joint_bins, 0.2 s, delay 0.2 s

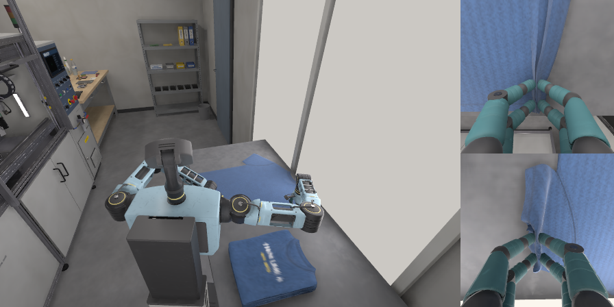R joints 112 99 -123 91 86 -79 -24, 353 -576 862, 0 0 -100, 96 29 0, 0, tips 18 -9 131, 19 7 131, -19 9 131, -19 -7 132. L joints 97 -5 -114 103 -88 65 -57, 294 -86 838, 0 0 -100, -96 -29 0, 0, tips 18 7 132, 19 -10 131, -19 -9 131, -19 7 132. Torso joints 678. Base. Camera -495 -214 1810, 83 2 -56, 3 -100 1

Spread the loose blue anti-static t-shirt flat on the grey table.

130 118 134 123 132 120 131 0 128 128 128 128 128 128 128 128 128 128 128 128 129 129 129 129 129 129 128 0 128 128 128 128 128 128 128 128 128 128 128 128 128 128 128 128
